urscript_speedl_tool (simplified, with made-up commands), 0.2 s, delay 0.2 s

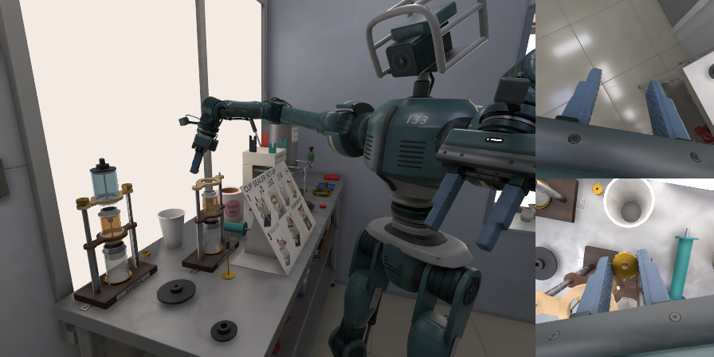R -242 218 957, -35 94 -1, -4 0 100, 27. L 224 143 317, -50 81 -29, -50 0 87, 48. Base. Camera 508, 0 26 97, 100 0 0

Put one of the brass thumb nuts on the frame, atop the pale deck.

right: speedl(in_tool([-0.037, -0.200, -0.095, 0.07, 0.00, -0.21]), a=5)
right: rq_move(206)
left: speedl(in_tool([0.000, 0.000, 0.000, 0.00, 0.00, 0.00]), a=5)
left: rq_move(144)
set_base([0.000, 0.000, 0.00])
